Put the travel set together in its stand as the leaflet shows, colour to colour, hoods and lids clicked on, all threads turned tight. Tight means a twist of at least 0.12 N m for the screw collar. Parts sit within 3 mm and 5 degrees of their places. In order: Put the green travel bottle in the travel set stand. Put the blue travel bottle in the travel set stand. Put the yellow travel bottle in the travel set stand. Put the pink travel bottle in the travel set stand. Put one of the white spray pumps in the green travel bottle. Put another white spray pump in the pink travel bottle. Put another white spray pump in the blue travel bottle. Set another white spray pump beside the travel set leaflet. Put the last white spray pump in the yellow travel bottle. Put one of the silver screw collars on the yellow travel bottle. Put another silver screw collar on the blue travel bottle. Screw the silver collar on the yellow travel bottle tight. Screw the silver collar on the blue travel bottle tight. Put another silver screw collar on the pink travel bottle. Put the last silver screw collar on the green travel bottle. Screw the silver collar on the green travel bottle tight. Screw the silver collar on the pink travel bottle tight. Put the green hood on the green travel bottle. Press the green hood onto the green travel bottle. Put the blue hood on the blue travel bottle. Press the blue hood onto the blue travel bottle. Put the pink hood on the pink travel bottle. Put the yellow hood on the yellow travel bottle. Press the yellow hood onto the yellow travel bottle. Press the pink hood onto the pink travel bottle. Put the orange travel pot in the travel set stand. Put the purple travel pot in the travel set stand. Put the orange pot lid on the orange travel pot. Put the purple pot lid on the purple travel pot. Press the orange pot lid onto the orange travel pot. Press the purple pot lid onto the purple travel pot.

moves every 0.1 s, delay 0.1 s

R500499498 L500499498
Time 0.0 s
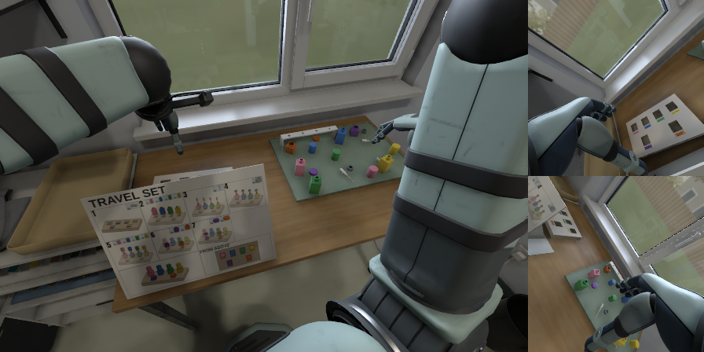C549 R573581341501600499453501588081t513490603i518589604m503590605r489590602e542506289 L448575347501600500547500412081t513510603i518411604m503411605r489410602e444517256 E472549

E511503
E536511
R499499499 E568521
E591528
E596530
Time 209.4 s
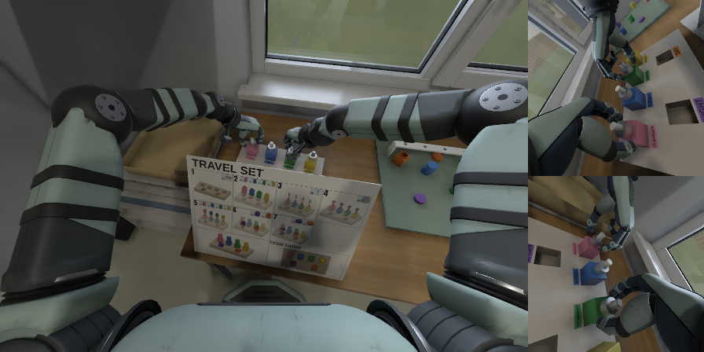C558 R522637361501600499444501583036t512515605i520563605m506563605r491534555e579546301 L489635372501600500417501444036t513485605i520437606m505437606r492466555e438547306 E500557

R500500500500450500500t500503500i500498500m500497500 L500499499500450501500t500497500i500504500m500503500
R500500499500450500500t500506500i500495500m500494500 L501499499500450500500t500495500i500507500m500506500
R500499499500450500500 L501499499501450500500t500495500e532503502
R499499499499450500500t500505500i500495500m500494500 L501499499500450500500t500495500i500507500m500506500
R499499498499456499500t500505500i500495500m500494500 L500499498500456500500t500496500i500507500m500506500
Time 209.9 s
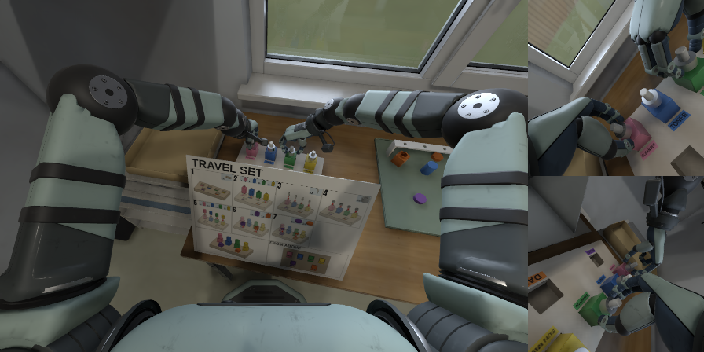C558 R522637361500600500400500508026t512520605i520558605m506558605r491534556e571553306 L489635371501600500492500400026t513480605i520443606m505442606r492466556e451545305 E500557

R499499497500473499500t500505500i500495500m500494500 L500499498500473500500t500496500i500507500m500506500
Rt500505500i500499500m500494500 Lt499500500i500507499m500501499
Rt500502499m500499499 Lt501495499i499503499m500503498
R500499498499504500500t500508498i499496499m500497498r500500499 L499500498500503501500t502489497i499504498m499506497r500500498
R500500499500512500500t501512496i499494498m499495497r500500497 L499500499500512501500t502484496i498507497m499509497
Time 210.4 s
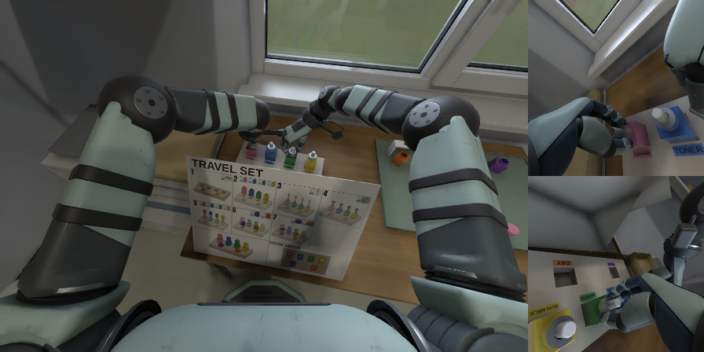C558 R521637361501600500403501475020t513523605i520556606m506553606r491534556e566556307 L489635371501600500525500403020t512479605i521448606m506445606r492466556e457546305 E500557

R500500499500523500500t501511497 L498500499500523500500t502486496m499508497r500500497
R499499498500536500500i499494498e527489490 L498500499500536499500t501488497i499507498m500507498
R499499498500545501500i499493499r500500498 L497500499500545499500t500487497r500500498
R500499498501546500500t502511497r500500498 L498500499500547500500t498487496i499507498r500500498
R500499499501544500500t502512496i499492498m500495498r500500498 L498500499500544500500t495487496r500500498
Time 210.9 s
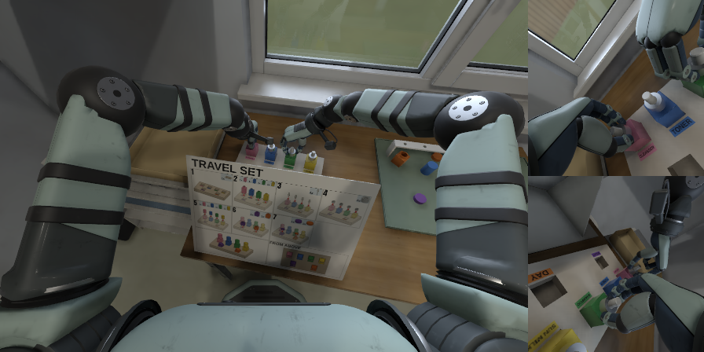C558 R522637361500600499405501531017t512524604i520556605m505552605r491534552e578550302 L489635371501600500469500405016t517476604i520448606m505447605r492466552e443543305 E500557

R500499499501542500500t502513496m500494498r500500498 L498500500500543499500t493488496i498508497m500507497r500500498
R500499499500541500500t503514496i498491497r500501498 L498500500500543499500r500500498
R499498499500541500500r500501498 L497500500500542500500t493490497i499504499r500500498
R499499500501542500500r500501498 L496500501500542500500
R499499500501542500500r500501498e475499508 L496500503500542500500t497492497i500502499r500499498
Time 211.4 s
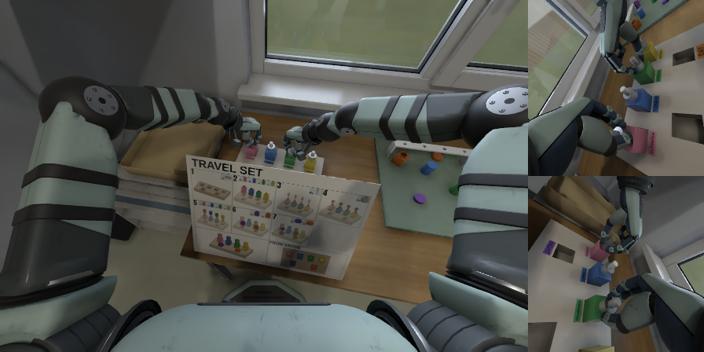C558 R522637361501600499452501588017t512524604i520555605m505551605r491535549e576546302 L489635371500600500412500452009t517472603i519454604m505446606r492466549e439551307 E500557

R499499500501537500500t502509498i499494499m500497499r500500499 L495501502501537500500t497494498m500507497r500499499
R498499500500521500500t501502500i500499500m500499500r500500501 L496501502501521500500t496500500i500495501m500502499r500500502
R499499500500506500500t502500500i500501500m500500499 L497500502500506500500t494510502i501487502m501495500r500501505
Rt502500500 L498500501500499500500t493515502i501484501m501491500r500502506
Rt502499500i500501500m500501500 Lt492515502i501487501m500491500r500501505
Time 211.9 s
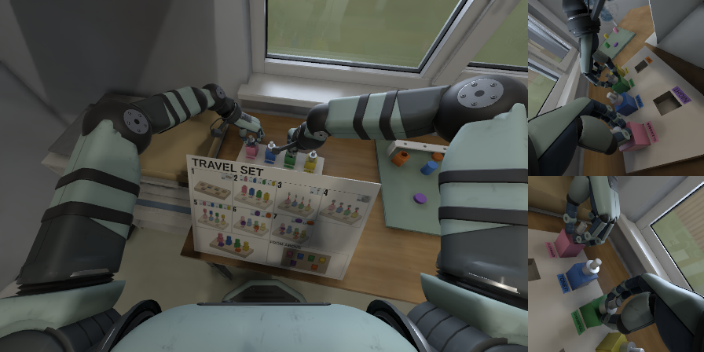C558 R522636361500600500491500600019t510523604i520556606m505552605r491536548e570545304 L489635372500600500400500492012t519471603i519449605m505445605r492466550e442559309 E500557

Ri500501500 Lt495510501i500493500m500494500
Rt501496500i500504500m500504501 Lt499504500m500498500r500499502
Rt501492500i500507500m500510500r500499503 Lt501500500
Ri500505500r500499504 Lt501499500
Rt501496500r500499505
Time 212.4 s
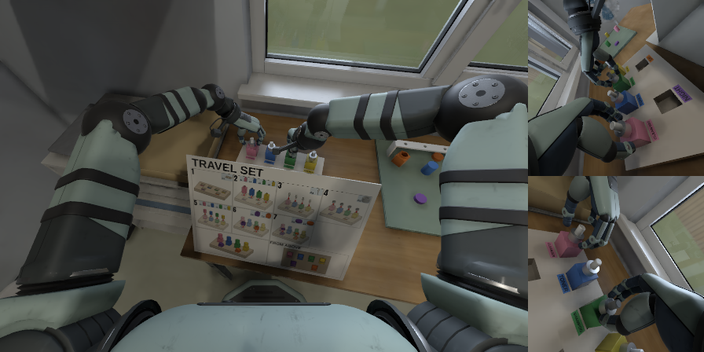C558 R522636361501600500491500600030t512518605i520562606m505559605r491535550e570545304 L488635372501600500400501490036t513485605i520437605m505436605r492466555e442559309 E500557

hold
Rr500499503
hold
R500490498 L500489498
R500476498i500501500m500501500 L500475498t500501500
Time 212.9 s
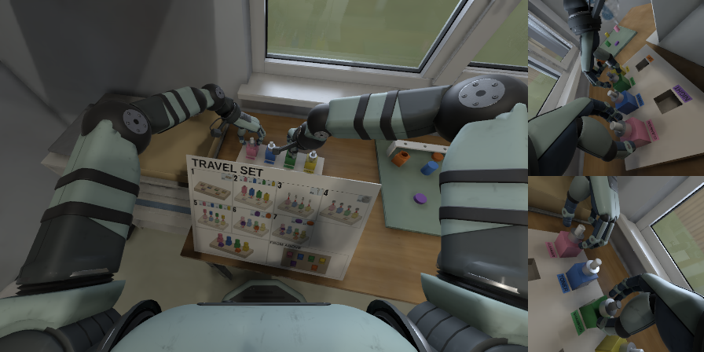C558 R522636361501600500491500600035t513515604i520563606m505563605r491534555e570545304 L488635372501600500400501490036t513485605i520437605m505436605r492466556e442559309 E500557

R510465499500495500500t500496500i500504500m500504500 L497460493500495500500t500504500i500496500m500496500
R524461499500489500500t500495500i500506500m500506500 L494453483500488500500t500505500i500495500m500495500
R536463500500485500500 L493455471500482500500
R540466500500484500500e543493475 L493464460500479501500e475444469
R538471500500484500500 L494475452500478501500
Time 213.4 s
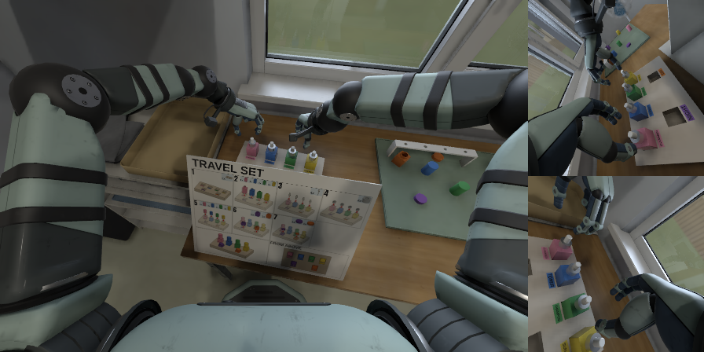C558 R531620361501600500478500597045t513511604i520568606m505568605r491533555e581536295 L487617366501600500403501476044t513489605i520432605m505432605r492466556e436539302 E500557

R530477501500487500500 L495487445500478500500
R520484501500491500500 L496497446499480500500
R509492500500495500500 L497501455499485500500
L498501470499490500500
L499500486
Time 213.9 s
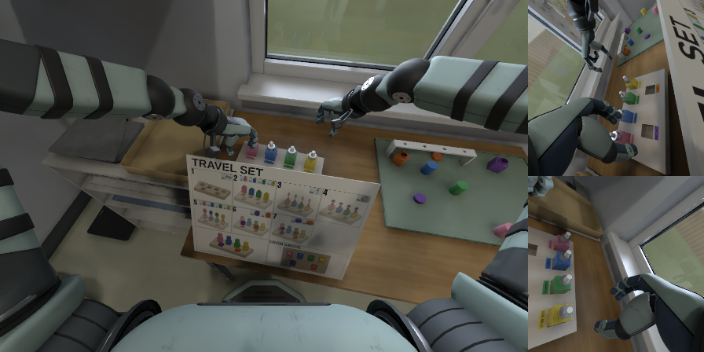C557 R544610362501600500459500591046t512510604i520569606m505569605r491533555e594535287 L484610342500600501418501442046t513489605i520432605m505431605r492466556e426519286 E500557

L500500496
hold
hold
B500498499
B500494497
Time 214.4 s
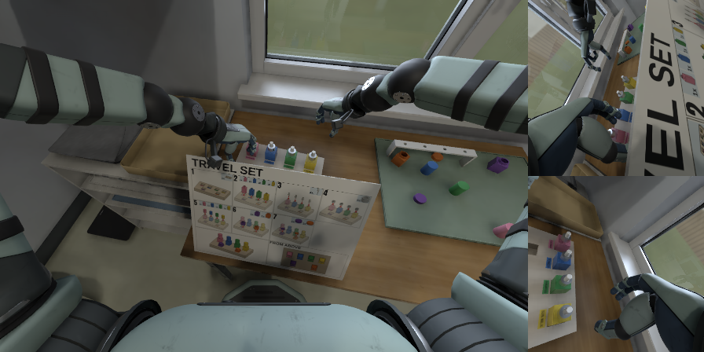C558 R544610362501600500458500591046t512510604i520569606m505569605r491533555e594535287 L484610338501600500421500439046t513489605i520432605m505431605r492466556e426517284 E500557

B500486494
B500477491
B500469487
B499461484
B499455481
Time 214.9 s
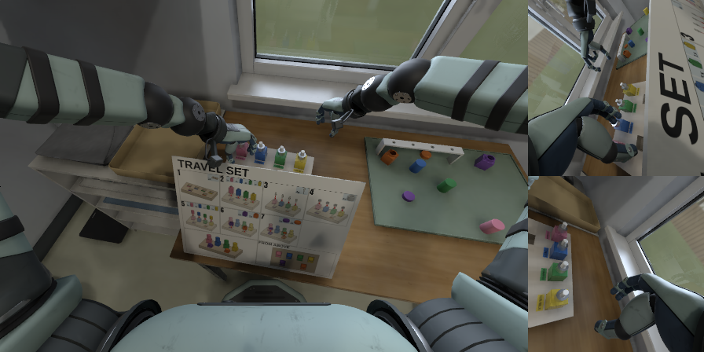C558 R544610362501600500459500591046t512510604i520569606m505569605r491533555e597535286 L485610338501600500420500439046t513489605i520432605m505431605r492466556e429517284 E500557

B499449479
B499444476
B498439474
B498436473
B498434472
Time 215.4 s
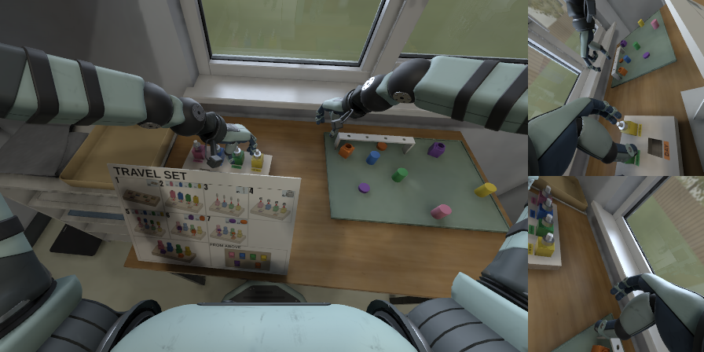C558 R544610362501600500459500591046t512510604i520569606m505569605r491533555e594535287 L485610338501600500420500439046t513489605i520432605m505431605r492466556e426517284 E500557

B499432471
R500499499 B498431470
B498432471
B498434472
B499436473
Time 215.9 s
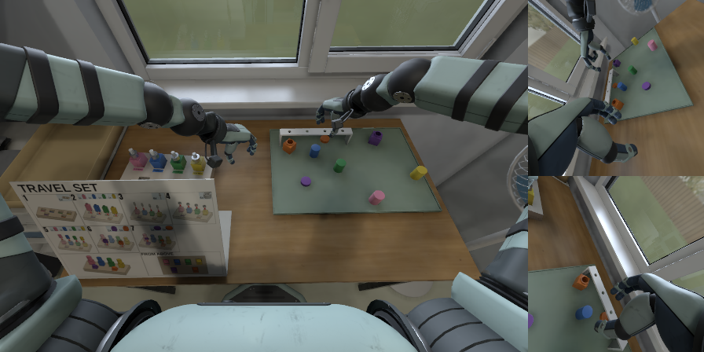C558 R544610362501600500459500591046t512510604i520569606m505569605r491533555e594535287 L484610338500600500421500439046t513489605i520432605m505431605r492466556e425517284 E500557

B499440474
B499444476
B499449479
B499455481
B499463484
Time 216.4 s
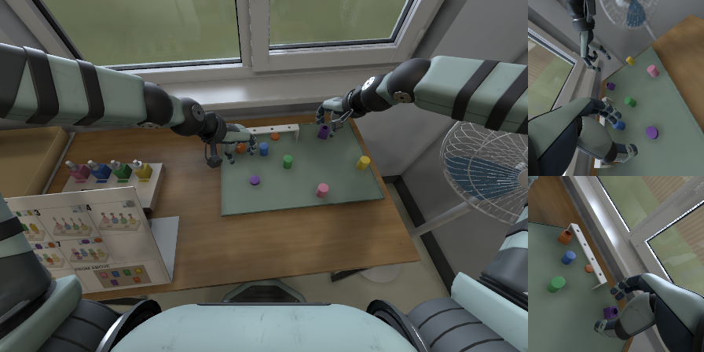C558 R544610362500600500459500591046t512510604i520569606m505569605r491533555e596535286 L484610338500600500421500439046t513489605i520432605m505431605r492466556e427517284 E500557

B499470487
B500477491
B500485494
hold
hold
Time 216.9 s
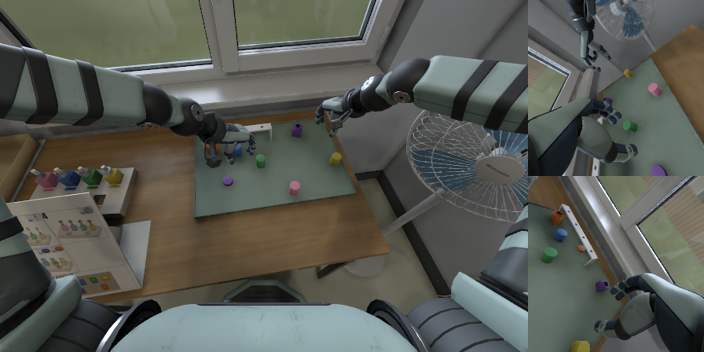C558 R543610362500600500459500591046t512510604i520569606m505569605r491533555e593535287 L484610338500600500421500439046t513489605i520432605m505431605r492466556e424518284 E500557

hold
hold
hold
hold
hold
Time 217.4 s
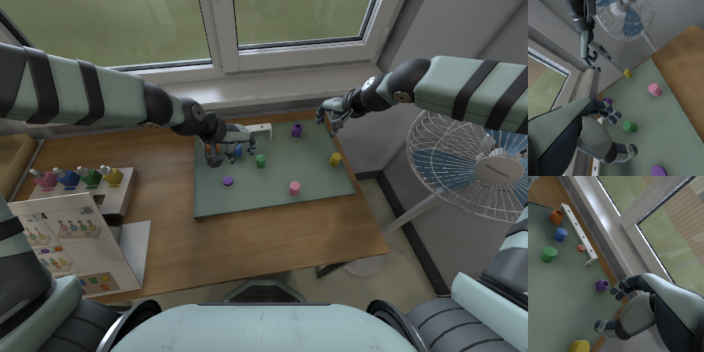C558 R544610362501600500459500591046t512510604i520569606m505569605r491533555e594535287 L484610338501600500421500439046t513489605i520432605m505431605r492466556e426517284 E500557

hold
hold
L504509510500493500500
L510519522500484500500
L516530534500476500500
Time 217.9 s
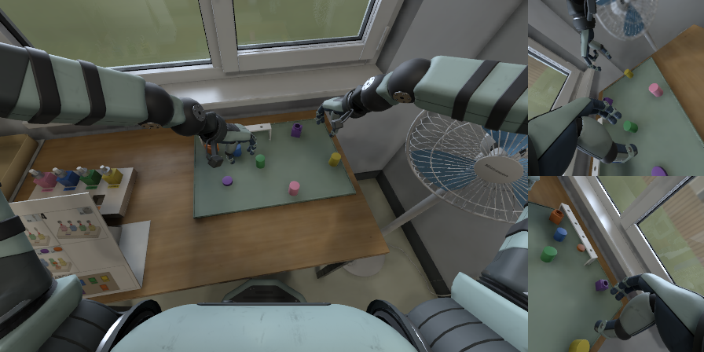C557 R544610363501600500459500591046t512510604i520569606m505569605r491533555e594535287 L485612340501600500423500437046t513490605i520432605m505431605r492466556e427518286 E500557

L519536541501471501500
L520538541501470501500
L517535535501473500500
L510531521501483500500
L504527508
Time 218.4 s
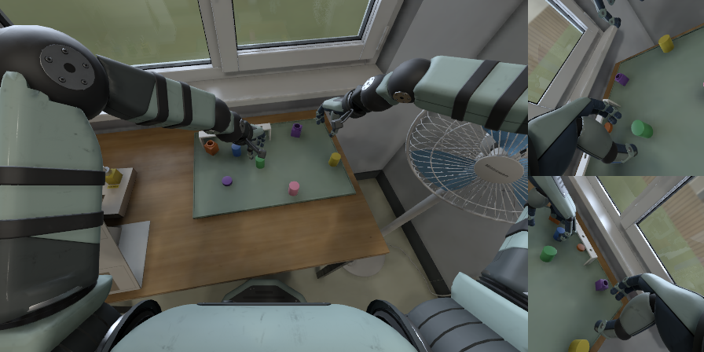C558 R544611362501600500459500591046t512510604i520569606m505569605r491533555e593535287 L494630359500600499460499408046t513490605i520432605m505431605r492466556e447532299 E500557

L499516502
hold
hold
hold
hold
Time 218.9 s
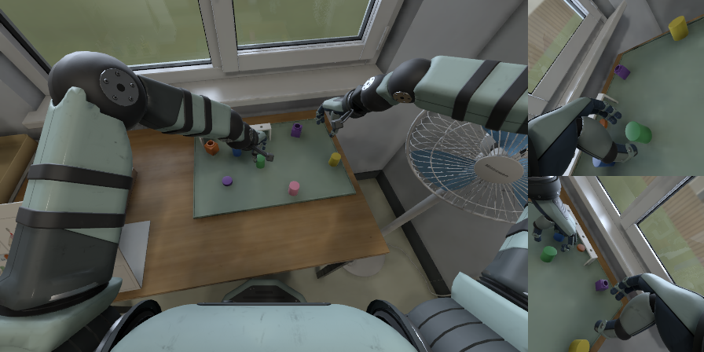C558 R544610362501600500459500591046t512510604i520569606m505569605r491533555e594535287 L495637362500600500465500406046t513490605i520432605m505431605r492466556e451538303 E500557

L501509500501500499500
L502518501t500497500i500502500m500502500
L501522501t500494500i500505500m500505500
L500518501t500494500i500505500m500505500
L499511499t500495500i500505500m500505500
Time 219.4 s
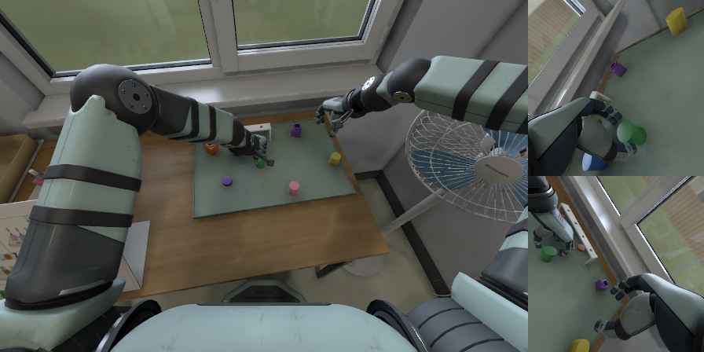C558 R544610362501600500459500591046t512510604i520569606m505569605r491533555e594535287 L496645362500600501465501406037t513485605i520436605m505435605r492466556e452544305 E500557

Lt500496500i500505500m500505500
Lt500496500i500505500m500505500
Lt500496500i500505500m500505500
Lt500500499i499500500m500505500
L500500499t500498500i500501500m500501500
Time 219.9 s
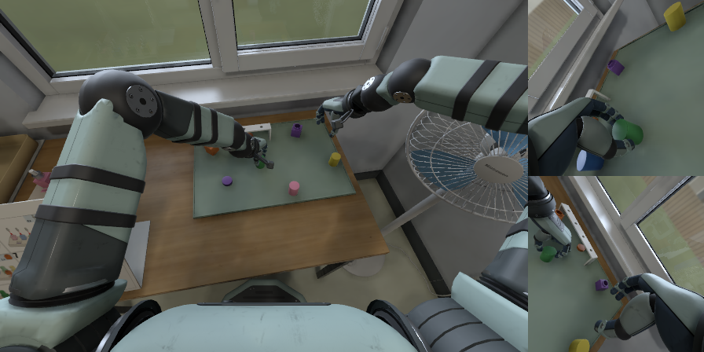C558 R544610362501600500459500591046t512510604i520569606m505569605r491533555e594535287 L496646362500600501465501406029t513482605i520440606m505441606r492466556e453545305 E500557

L500497499t501489498i499504499m500503499r500500499
L499486499t501481495i499509498m500506497r500500497
L496475498t502477493i499511497m499510496
L485472496
L470476494i499512497m500511496r500500498
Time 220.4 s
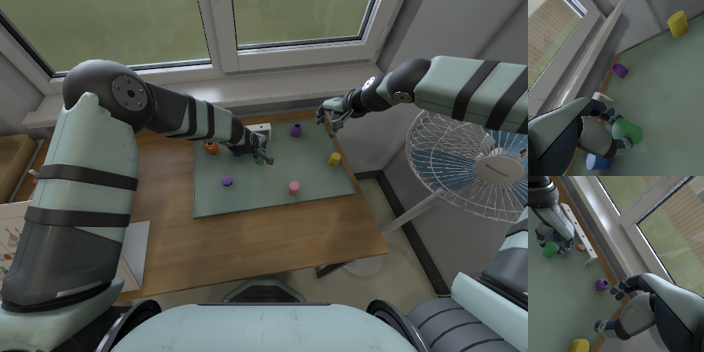C558 R544610362501600500459500591046t512510604i520569606m505569605r491533555e594535287 L495640362501600501465501406025t513479604i520441605m505442605r492466553e452541304 E500557

L453482492r500500498e459484491
L442487490500501499500r500500498e451487489
L436490489499502500500r500500498
L436489489499502500500
L437489489500502500500m499510497r500500498
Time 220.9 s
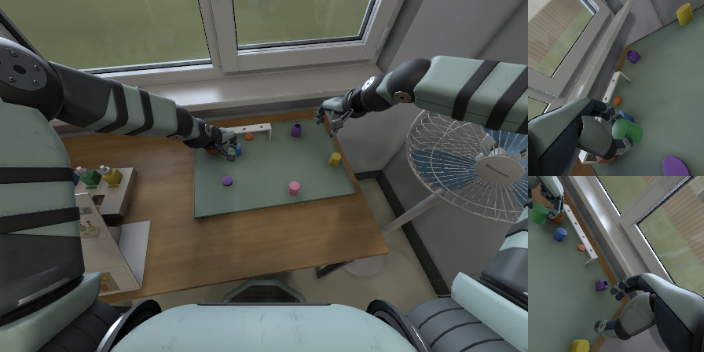C558 R544610362501600500459500591046t512510604i520569606m505569605r491533555e594535287 L465631357501600500464501407024t513479604i520442605m506443605r492466550e427530295 E500557

L437489489
L437490489500501500500
L437490489499501500500r499499499
L437489490499502500500
L437489490
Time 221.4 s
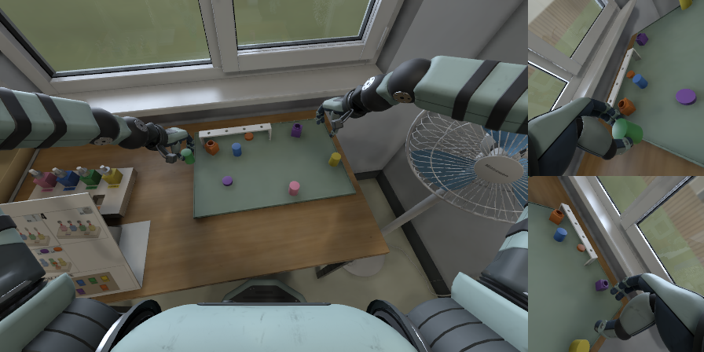C558 R544610362501600500459500591046t512510604i520569606m505569605r491533555e594535287 L435626353501600500462501408024t513479604i520441605m505443605r492465548e409528284 E500557

L438489490500501500500i498512497r500499499e469505472
L438489489500501500500
L437489490500501500500
L437489490500502500500
L438489490
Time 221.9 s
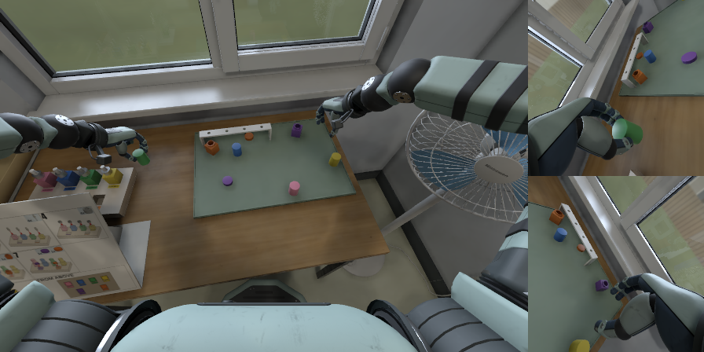C558 R544610362501600500459500591046t512510604i520569606m505569605r491533555e594535287 L402621348501600500459501409024t513479604i520442605m505443605r491464547e394530270 E500557

L438489490500501501500
L438489490500501501500
L438489490
L441491490500501500500
L448495491500501500500
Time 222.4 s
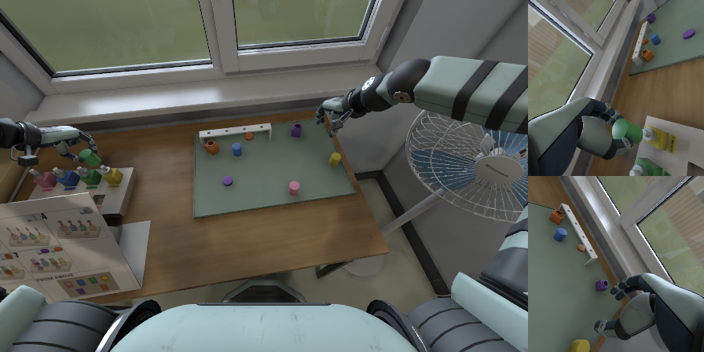C558 R544610363501600500459500591046t512510604i520569606m505569605r491533555e594535287 L369616343500600500457500410024t513479604i520442605m505443605r491464547e387536263 E500557

L466506493
L486516496
L498513498
L501504500
hold
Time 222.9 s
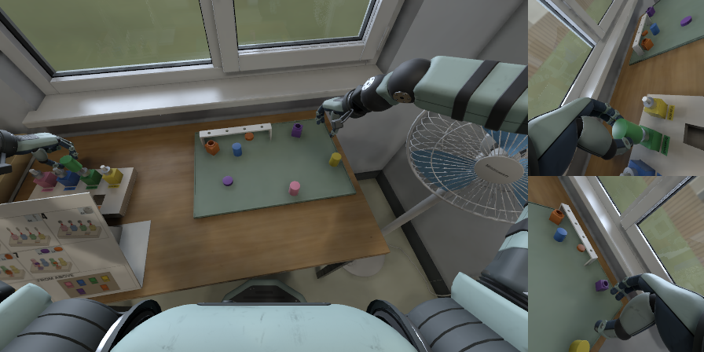C558 R544610362501600500459500591046t512510604i520569606m505569605r491533555e594535287 L357620341501600500456500410024t513479604i520442605m505443605r491464547e383545265 E500557

hold
hold
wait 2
L503498499
hold
hold
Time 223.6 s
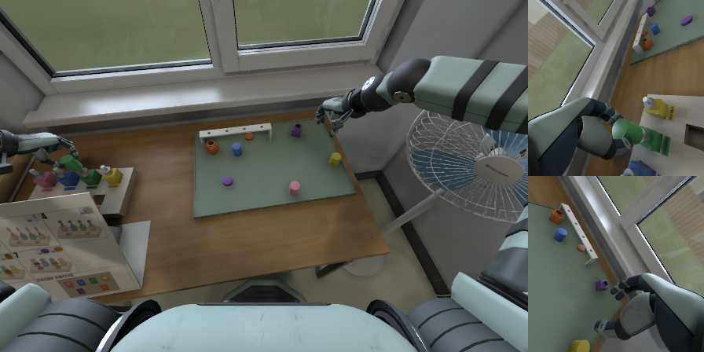C558 R544610362501600500459500591046t512510604i520569606m505569605r491533555e594535287 L357620341501600500456500410024t513479604i520442605m505443605r491464547e383545265 E500557

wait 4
L502504500
L502508501499500501500
L501511500
L501510500
L501509499
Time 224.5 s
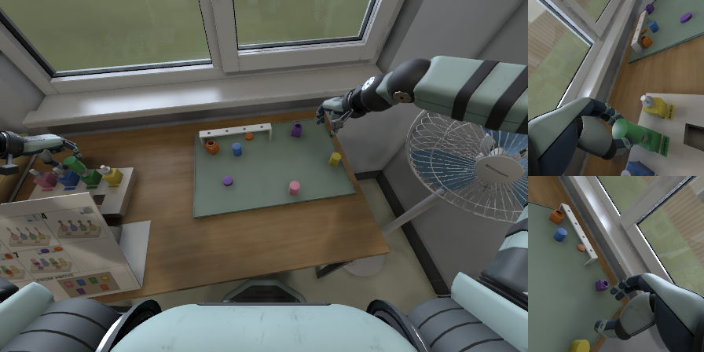C558 R544610362501600500459500591046t512510604i520569606m505569605r491533555e594535287 L358624341500600499456499410025t513479604i520441605m505443605r491464547e383548267 E500557

L501507498
L501503499
L501502498
hold
hold
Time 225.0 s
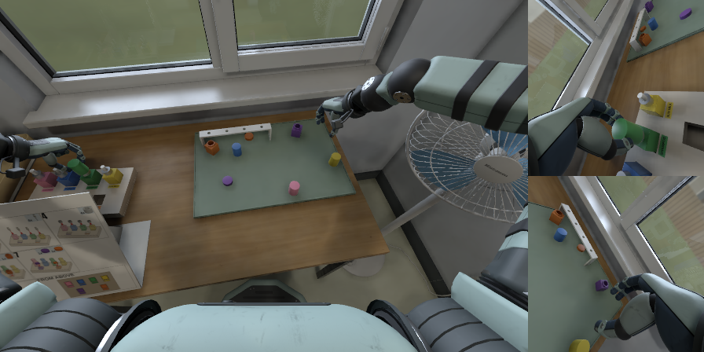C557 R544610363501600500459500591046t512510604i520569606m505569605r491533555e594535288 L357626342500600500456500410025t513480604i520441605m505443605r491464547e383549267 E500557

L501494498
L501483499
L502477499
L502480498
L502487499
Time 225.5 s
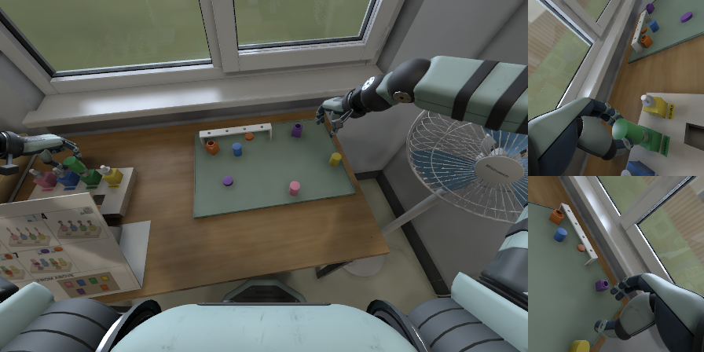C558 R544610362501600500459500591046t512510604i520569606m505569605r491533555e594535287 L357620342500600499456499410025t513480604i520441605m505443605r491464547e384545266 E500557

L501495499
hold
hold
hold
L501505499501501499500t501479494
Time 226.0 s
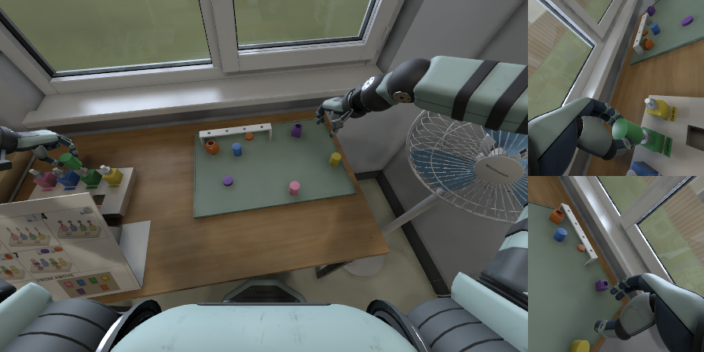C558 R544610362501600500459500591046t512510604i520569606m505569605r491533555e594535287 L358619341500600499456499410025t513480604i520441605m505443605r491464547e384544266 E500557

L500511500
L500515499501500500500
L500513499
L501511498
L501508499
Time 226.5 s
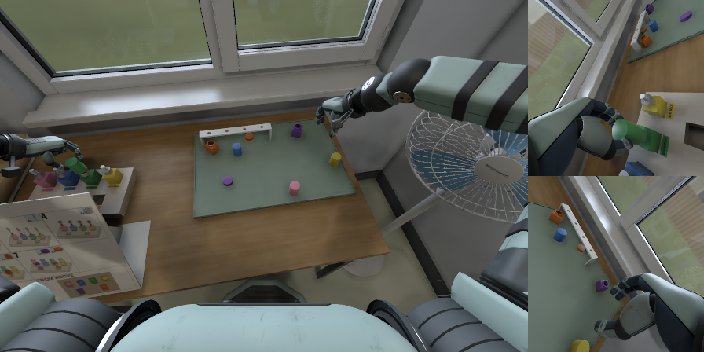C558 R544610362501600500459500591046t512510604i520569606m505569605r491533555e594535287 L357625342500600500456500410026t512480604i520442605m505443605r491464547e383548266 E500557

L502504499
hold
L501502498
hold
hold
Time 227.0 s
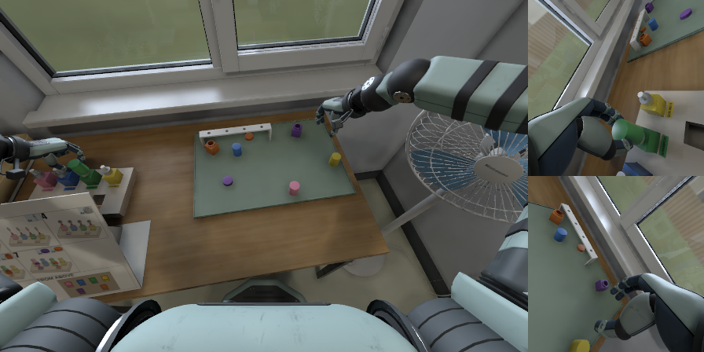C558 R544610363501600500459500591046t512510604i520569606m505569605r491533555e594535287 L357627342500600500456501410026t511480604i520442605m505443605r491464547e382550267 E500557

L501503499t503481495i499510497m500508496
L502508498t501492499i499504499m500503499
Lt500501500i500499500m500499500
hold
L501499499i500499500m500499500
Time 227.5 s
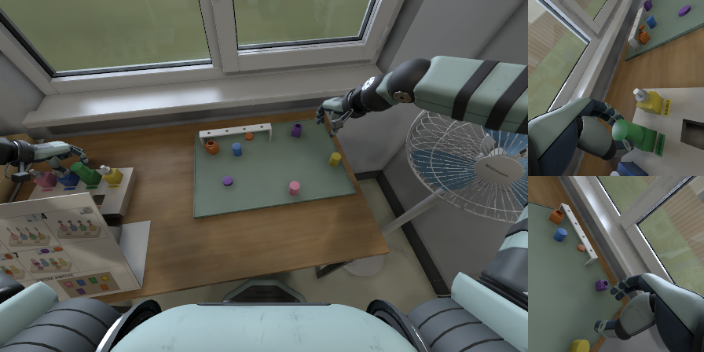C558 R544610362501600500459500591046t512510604i520569606m505569605r491533555e594535287 L357630342500600500456500410029t511483605i520440605m505441605r491464547e382551268 E500557

L501498499t500500499i500499500m500499500
L501495498t500502500i500498500m500498500
L501490498t500506500i500494500m500494500r500501502
L502488498t501505500r500501504
L502488498t502497500i500503500m500503500r500502508
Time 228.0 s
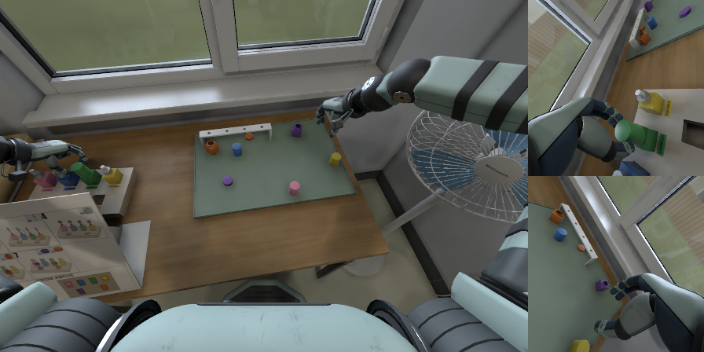C558 R544610362501600500459500591046t512510604i520569606m505569605r491533555e594535287 L357627342500600501456501410037t511486604i520436605m505437605r491465548e382551267 E500557

L502491498t501494500i500505500
L501494499i500505500
L501497499t500495500i500505500m500505500
Lt500496500i500505500m500505500
Lt500496500i500505500m500505500
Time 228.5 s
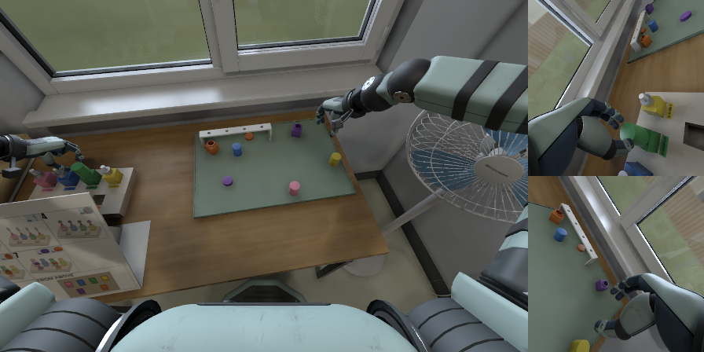C558 R544610362501600500459500591046t512510604i520569606m505569605r491533555e594535287 L357625341500600500456501410024t512480604i520443605m505444606r491466555e383548266 E500557

Lt500496500i500506500m500506500
Lt500496500i500506500m500505500
Lt500496500i500506500m500506500
Lt500495500i500506500m500506500
L501500499t500495500i500506500m500506500
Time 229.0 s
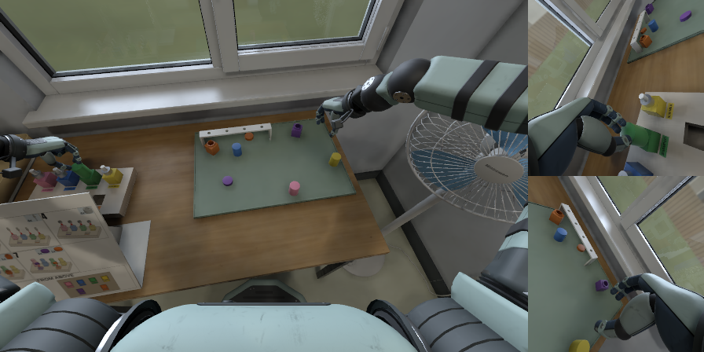C558 R544610362501600500459500591046t512510604i520569606m505569605r491533555e594535287 L357625341500600500456501410011t513475605i520450606m505451606r491466555e383548266 E500557

L501501498t500495500i500506500m500506500
L501501498t500495500i500505500
L501501499t500495500
L501502499t500495500
L501504498i499502499m500501499
